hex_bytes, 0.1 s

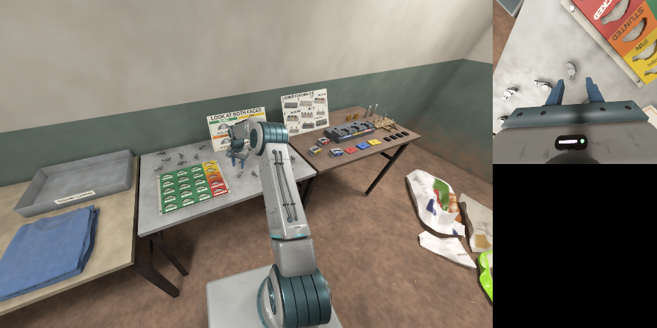R -46 676 715, 0 100 0, -93 0 36, 42. Base. Camera 756, 0 68 73, 100 0 0

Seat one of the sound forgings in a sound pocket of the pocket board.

80A7F085C8008008009E6800800800
